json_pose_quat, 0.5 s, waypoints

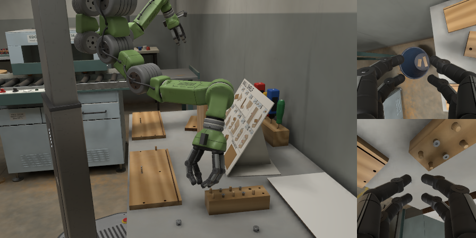R 150 -644 99, -37 -19 -91, 48 -88 -1, 15, tips 18 -15 146, 18 16 147, -18 16 147, -18 -15 146. L 598 288 413, 49 9 -87, -45 -83 -34, 40, tips 18 28 147, 18 -28 147, -18 -27 147, -18 28 147. Base. Camera -280 -1336 553, 44 84 -31, 88 -47 -3
{"right": {"position": [0.150, -0.644, 0.099], "rotation": [0.048, 0.947, 0.242, -0.205], "gripper": 0.015, "thumb": [0.018, -0.015, 0.146], "index": [0.018, 0.016, 0.147], "middle": [-0.018, 0.016, 0.147], "ring": [-0.018, -0.015, 0.146]}, "left": {"position": [0.598, 0.288, 0.413], "rotation": [0.114, -0.927, 0.273, -0.230], "gripper": 0.040, "thumb": [0.018, 0.028, 0.147], "index": [0.018, -0.028, 0.147], "middle": [-0.018, -0.027, 0.147], "ring": [-0.018, 0.028, 0.147]}, "base": [0.000, 0.000, 0.000]}

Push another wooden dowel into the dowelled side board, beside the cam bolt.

{"right": {"position": [0.163, -0.666, 0.098], "rotation": [0.045, 0.954, 0.207, -0.213], "thumb": [0.018, -0.016, 0.146]}, "left": {"position": [0.598, 0.289, 0.413], "rotation": [0.113, -0.927, 0.272, -0.230]}}
